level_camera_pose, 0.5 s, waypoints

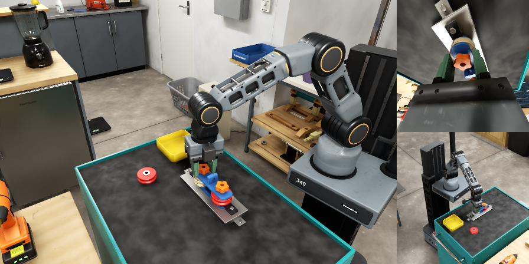R 16 525 637, -1 100 -1, 94 1 33, 40. Base. Camera 598, 0 54 84, 100 0 0
R504631409499600499594501533040 B500500500

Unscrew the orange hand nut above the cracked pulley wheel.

R504631409499600499572500430040
